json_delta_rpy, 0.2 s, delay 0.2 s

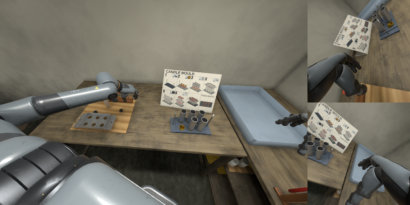R 515 -329 297, 0 -1 -100, 99 15 -1, 96, tips 17 -13 122, 29 106 123, 6 107 125, -18 107 121. L 498 403 187, 15 22 -96, -86 52 -1, 49, tips 17 -14 124, 27 -80 125, 6 -80 125, -13 -40 67. Base. Head 27 45. Camera 123 37 646, 63 32 -70, 46 -89 0

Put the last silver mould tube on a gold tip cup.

{"left": {"position": {"x": -8.2, "y": 48.5, "z": 1.6}, "rotation": {"roll": 0.3, "pitch": 0.0, "yaw": -1.4}}}
